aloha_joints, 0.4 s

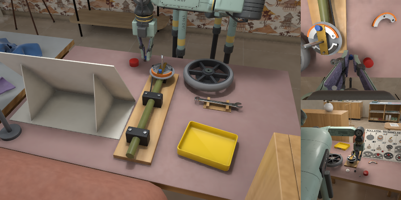R joints -5 110 79 109 67 94 92, 491 -356 903, 0 0 -100, -33 -95 0, 11. Torso joints 565. Base. Camera 1403 -389 1459, -75 4 -66, 7 100 -3
[-0.091, 1.925, 1.375, 1.906, 1.170, 1.633, 1.611, 0.09, 0.565, 0.000, 0.000, 0.000]

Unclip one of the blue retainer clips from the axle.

[0.001, 1.853, 1.507, 1.927, 1.284, 1.528, 1.542, 0.00, 0.565, 0.000, 0.000, 0.000]
